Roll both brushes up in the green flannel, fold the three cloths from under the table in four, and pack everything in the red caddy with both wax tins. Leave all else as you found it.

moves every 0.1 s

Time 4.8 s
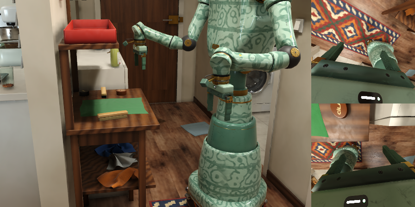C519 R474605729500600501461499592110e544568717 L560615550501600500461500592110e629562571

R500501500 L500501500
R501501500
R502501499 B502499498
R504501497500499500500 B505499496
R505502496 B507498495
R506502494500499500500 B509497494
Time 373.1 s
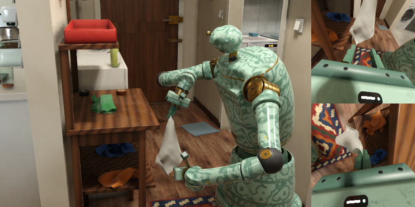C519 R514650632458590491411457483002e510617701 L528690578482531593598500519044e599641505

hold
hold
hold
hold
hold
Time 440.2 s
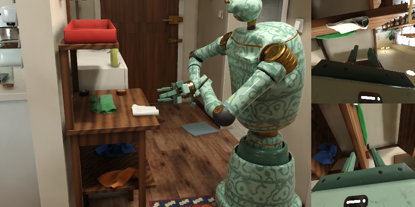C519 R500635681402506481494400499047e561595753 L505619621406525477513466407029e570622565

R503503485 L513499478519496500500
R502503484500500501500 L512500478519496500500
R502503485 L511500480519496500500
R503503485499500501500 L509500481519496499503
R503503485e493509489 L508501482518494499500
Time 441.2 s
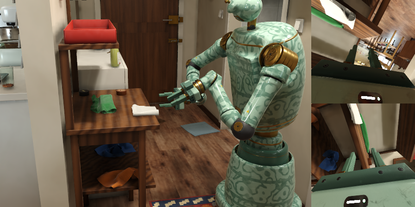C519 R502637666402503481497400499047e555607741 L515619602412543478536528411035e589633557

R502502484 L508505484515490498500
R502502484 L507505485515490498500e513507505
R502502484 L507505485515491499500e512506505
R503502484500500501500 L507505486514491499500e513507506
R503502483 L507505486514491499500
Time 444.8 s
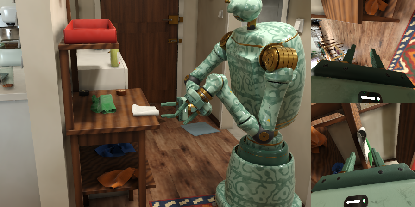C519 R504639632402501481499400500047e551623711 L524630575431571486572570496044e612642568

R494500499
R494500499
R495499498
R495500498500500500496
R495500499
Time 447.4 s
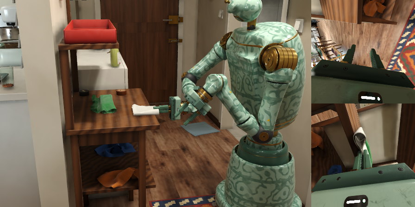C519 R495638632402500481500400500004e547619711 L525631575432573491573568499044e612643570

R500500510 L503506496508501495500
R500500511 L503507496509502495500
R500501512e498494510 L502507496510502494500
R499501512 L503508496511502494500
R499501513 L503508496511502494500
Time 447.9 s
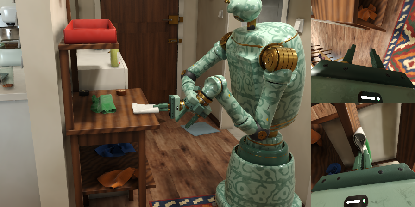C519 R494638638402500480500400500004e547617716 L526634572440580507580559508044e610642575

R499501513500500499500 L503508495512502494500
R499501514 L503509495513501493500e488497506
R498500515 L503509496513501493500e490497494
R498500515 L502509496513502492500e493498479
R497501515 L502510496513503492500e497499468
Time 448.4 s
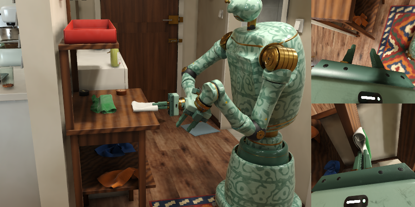C519 R494637645402501480499400500004e548614723 L527637570450583525586547517044e605641574

R497501515 L502510496514503492500e501498462
R497501516 L503510496515502492500e504497460
R497501517 L503509497515502493500e505496463
R498501517 L503509497515503494500
R497501516 L502509497515503495500
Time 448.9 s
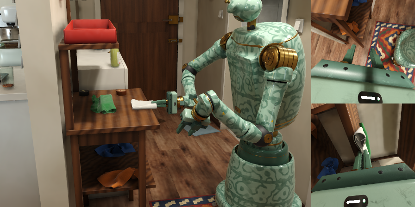C519 R492638654402501480499400500004e549611730 L529642568464578551593528523044e607640557

R497501516 L502509497516503497500
R497501516 L502510498516503498500
R497501516 L502510498516503499500
R497501516 L502510498516503499500e499499499
R498501516 L502509498516503498500e498499499
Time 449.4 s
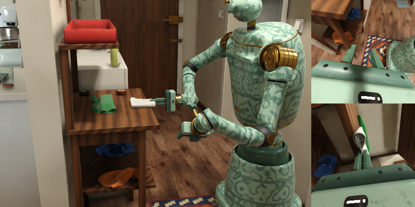C519 R490638662402501480499400500004e551607736 L529647567470561574595517525044e608640554

R498501516 L501509499515503498500
R498501515 L501508499514503499500
R497501514e501491509 L501508498514503499500
R497501514e501491508 L501508498514503499500
R497500513e502492508 L501508499513502499500
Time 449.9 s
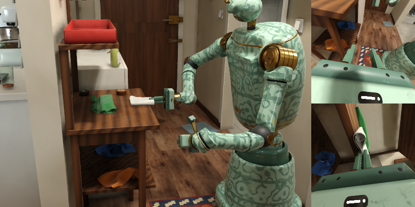C519 R489638670402501481499400500004e552603742 L530651566476540588597508523044e606639552

R498501513e503493508 L501507500512502498500
R499501512 L501507500511502498500
R498501511 L501507499511502499500
R498501510 L501506499510502500500
R498501509 L501506500509502499500
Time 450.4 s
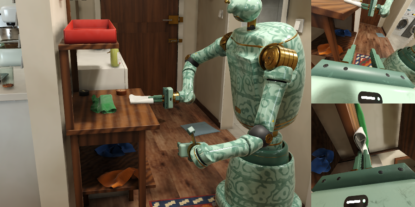C519 R488638676402501480499400500004e554600745 L530654566480522595598502520044e604638550

R499501508 L500505501507501499500
L500503500504501499500
hold
R500500500 L501501500500500500500
hold
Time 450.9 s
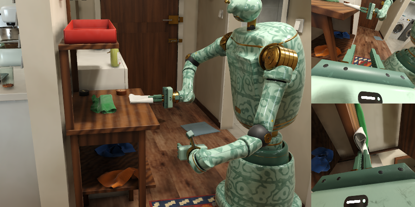C519 R487637677402501481499400500004e555599747 L530655566481517597598500519044e603637549

hold
hold
R499501505
R498501511
R498501516 L500501500
R497501519
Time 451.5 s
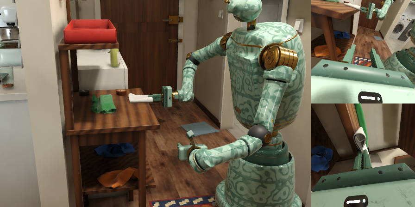C519 R487637681402500481500400500004e556597749 L530655566481517597598500519044e603637549

R496502521
R496501522
R496501523
R496501523e506488509
R496501523e505488508
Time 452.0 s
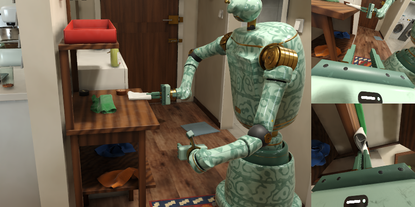C519 R485638692402501480499400500004e560592754 L530655566481517597598500519044e603637549

R496501523
R496501521
R496501520
R497501517500501501500
R498501513
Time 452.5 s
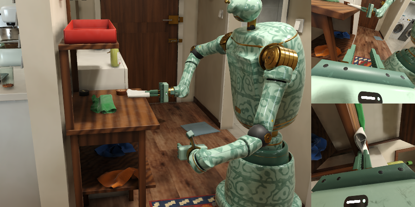C519 R483638703402500481500400500004e563588757 L530655566481517597598500519044e603637549

R499501508
hold
hold
hold
R500501500500500500510
R500501500500500500515
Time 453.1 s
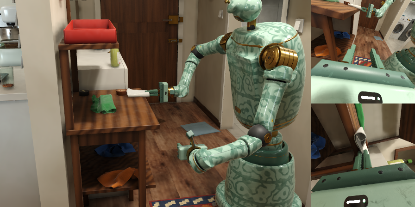C519 R482638706402500481500400500007e564587758 L530655566481517597598500519044e603637549

hold
R501501500500499500509
R502501500
R503501501
R508501501
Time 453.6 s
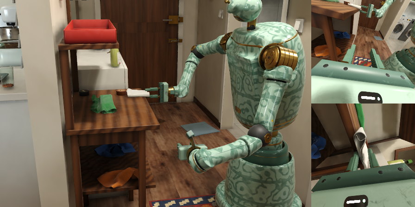C519 R483638706402500480500400500028e564587758 L530655566481517597598500519044e603637549

R513501502500500499504
R518501502
R520502502
R517502500498501499500
R513503497495501497500
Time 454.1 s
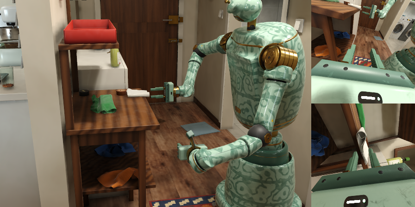C519 R491638706402501481498400501032e568586760 L530655566481517597598500519044e603637549

R511505491492501494500
R510508485489502491503
R510510477486503489500
R510512471485503489500e489510491
R512515466486502488500
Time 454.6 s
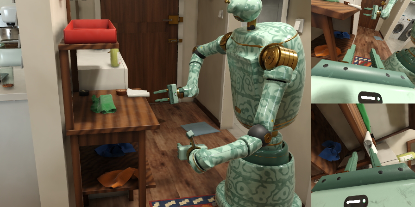C519 R496642697402513483484404522035e566589758 L530655566481517597598500519044e603637549

R512516462486502488500
R512518459485503488500
R511517459485503489500
R510516460485503489500e487523478
R509515462485503489500e488522477
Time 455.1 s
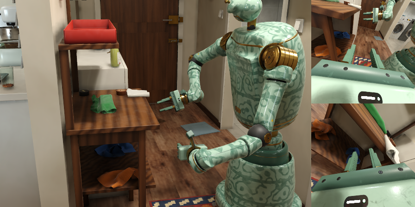C519 R502651676406528483467418548035e559601748 L530655566481517597598500519044e603637549

R507515463486505490500e491524475
R506515464486507491500e494527472
R505514464485508492500e496527470
R504514465485508492500e498526470
R502514465486507492500e499524469
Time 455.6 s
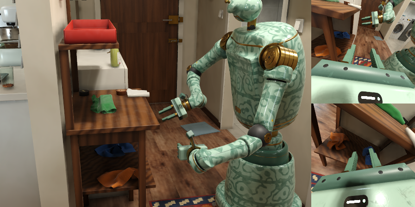C519 R504658657409538485463440571035e556615734 L530655566481517597598500519044e603637549

R502514464486507493500e500522468
R501513464486507493500e500520468
R500513465487507493500e501518468
R499512467488507493500e501516469
R498512467488506493500e501513470
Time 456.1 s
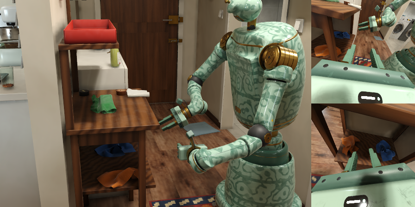C519 R504665639412546487468464587035e557626716 L530655566481517597598500519044e603637549

R498512468488506493500e501511470
R498511469488506494500e502509471
R498510470489505494500e502507472
R497510472490505494500e501505474
R497510474491505495500
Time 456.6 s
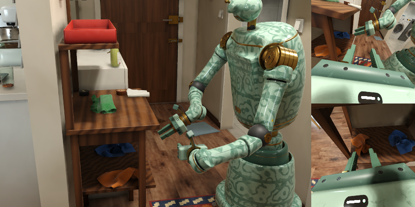C519 R502671623416553486475486596035e558630701 L530655566481517597598500519044e603637549

R497509475491504496500
R498508477492503496500
R498507480493503496500
R499505488
hold
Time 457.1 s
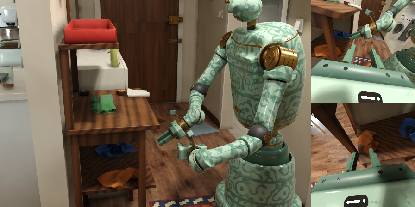C519 R501674612419556484481500598035e559632690 L530655566481517597598500519044e603637549

R500501501500500500500
hold
R500501500
R500505500e497503501 L500506500e504503492
R501513500e496511501 L500513500e508508484
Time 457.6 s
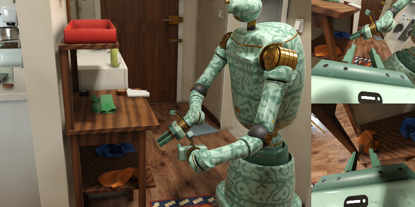C519 R501676613419556484481500598035e558632690 L530656566481517597598500519044e603637548

R501521501500500499500e496520502 L501521500e510515479
R500526500e497525501 L500525500e509518480
R500528500e498527500 L500528500500500499500e506519482
R500527500e498527500 L500527500e505519486
R500524500e497526501 L501524500e504520488
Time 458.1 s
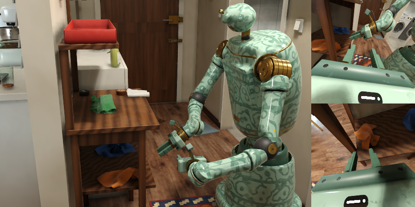C519 R501688612419557484481500598035e557644691 L530668566481517597598499519044e606646539

R500522500e496525502 L501522500e504520490
R500521500e496525502 L500521500e504520490
R500520500e497526502 L500521499e503519490
R500521500e497526501 L500521500e503519490
R500521500e497525501 L500521500e503519490
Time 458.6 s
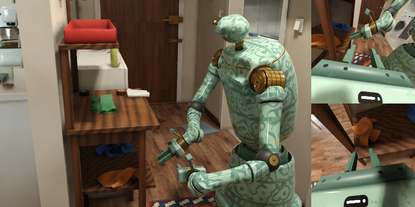C519 R501700612419557484480500598035e555658691 L530680566481517597598499519044e608656534

R500521501e497525501 L500521500e503518489
R500519501e497525502 L500519500500500501500e503517488
R499515500e496525502 L501515500e504516487
R499507500500500501500e496518501 L501508500500500501500e504510488
Le502502492
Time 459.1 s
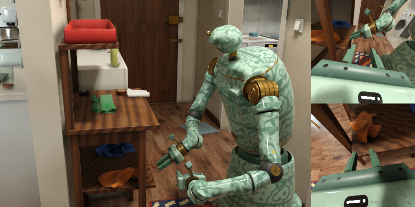C519 R501707612419557484480500598035e553670692 L530687566481517597598500519044e610664528

hold
R501501500
hold
hold
R499502500500500500503
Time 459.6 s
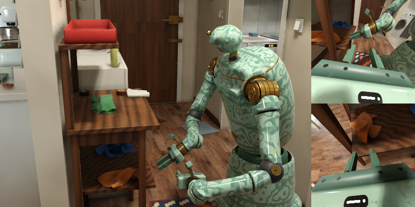C519 R501707612419556484480500598035e553670692 L530687566481517597598500519044e610664528

R497503500
R495504500
R495504500499500501500
R495504499
R495504499
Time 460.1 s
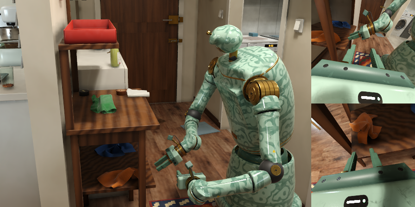C519 R498708612418555484480500598038e552669692 L530687566481517597598500519044e610664528

R495504499
R496504500500500500503
R496504500
R496504500500500501500
R495504500
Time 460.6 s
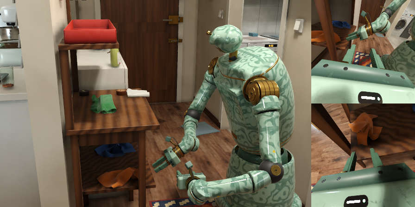C519 R496710612418555484480500598041e551669691 L530687566481517597598500519044e610664528

R495504499
R495503499
R495503499500500501503
R495504500
R495504500
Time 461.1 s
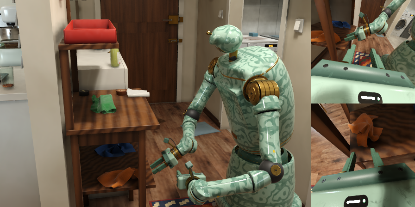C519 R493711612417554484481500598044e550668690 L530687566481517597598500519044e610664528

R496504499
R496504499
R495504499499500501500
R495503500
R496503499
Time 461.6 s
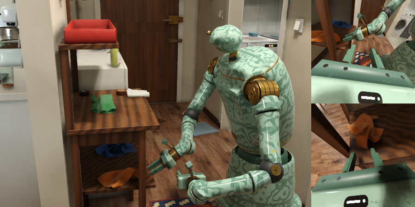C519 R490713612417553483481500598044e549668689 L530687566481517597598500519044e610664528

R495504499
R495504499e494497497
R495504500
R496504500
R496503499
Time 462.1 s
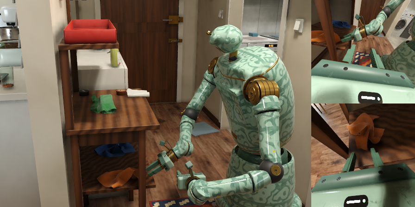C519 R487714611417553483481501598044e547667688 L530687566481517597598500519044e610664528

R495503499
R495504499
R495504499
R496504499
R495504499
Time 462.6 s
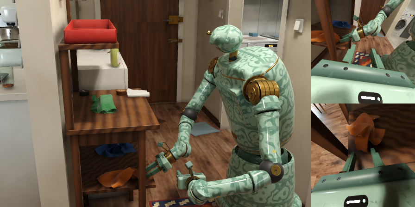C519 R485716611417553483481500598044e546666687 L530687566481517597598500519044e610664528

R496504498
R495503499
R495503499
R495504499
R496504499
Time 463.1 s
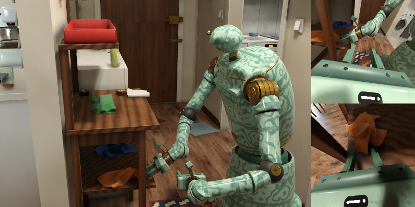C519 R482718610417553483481500598044e545665685 L530687566481517597598500519044e610664528

R495504499
R495504499
R496503499
R497503499
hold
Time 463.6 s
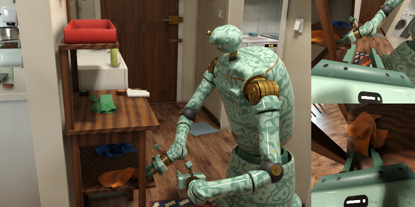C519 R480719610417553483481500598044e544665683 L530687566481517597598500519044e610664528

hold
hold
R500500501500500501495
R500500502500500501484
R500501503
R499501504500501500489
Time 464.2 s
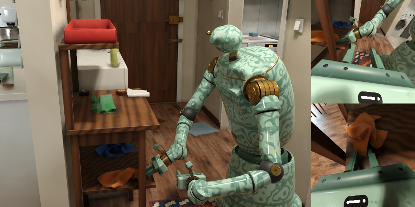C519 R480719610417552483481500598028e544665684 L530687566481517597598500519044e610664528

R499501504
R499500504500500500491
R499500504
R499500504500500500495
R500501503
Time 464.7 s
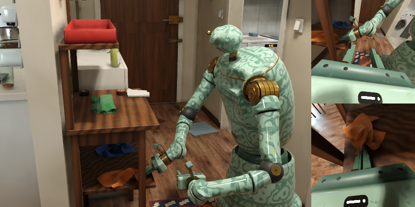C519 R479719612417553484481500598002e544665685 L530687566481517597598500519044e610664528

R500501502
R500501501
hold
hold
Re490494501
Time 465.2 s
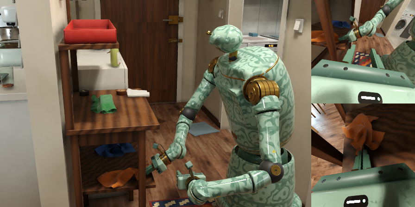C519 R479719613417553484481500598002e544665686 L530687566481517597598500519044e610664528

Re480487500
R500501500e475482498
R501501500e475480496
Re475478494
R501502500501499499500e476477491
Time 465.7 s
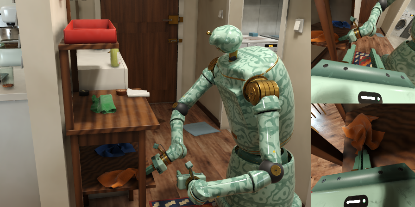C519 R479719613416552484481500598002e533656684 L530687566481517597598500519044e610664528

Re478476488
Re480476486
R500501501e483477486
R501500501e489485491
R502498502501501499500
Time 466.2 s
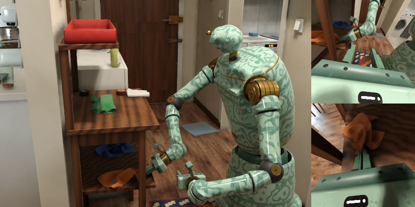C519 R479718613417553484481500598002e524646678 L530687566481517597598500519044e610664528

R503497501
R503496501500500498500
R503496502
R504495502
R505494502501500499500
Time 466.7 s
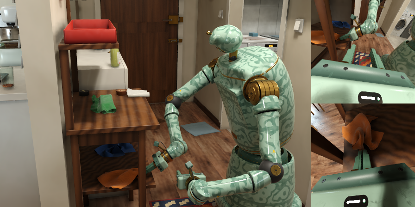C519 R480716614418555484481500598002e523645680 L530687566481517597598500519044e610664528

R505493502501500498500
R506492503501500498500
R507492504500500498500
R508491504500500498500e494493508
R508490505501499498500
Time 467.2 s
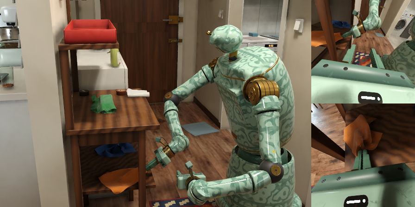C519 R484711615420558485481500598002e521642684 L530687566481517597598500519044e610664528

R510490505501500497500
R512489506501500495500
R514487507501500494500
R516485508501500495500
R518484509501500495500e496493512
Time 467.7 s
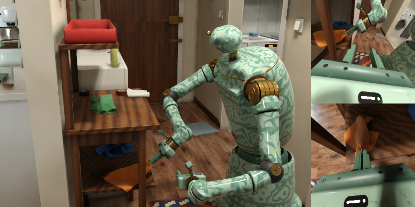C519 R492704619426565485481500598002e519640690 L530687566481517597598500519044e610664528

R519484510502500494500e496492511
R519483510502500494500e497493511
R519482510501500494500e498495511
R518482509501500494500e498494510
R516482509501501494500e497493509
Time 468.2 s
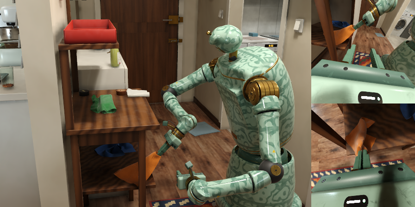C519 R501695623433573487480500598002e517636696 L530687566481517597598500519044e610664528

R515482508502501494500
R513482508502500494500
R513480508502500493500
R513480508502500493500
R512480508502500493500
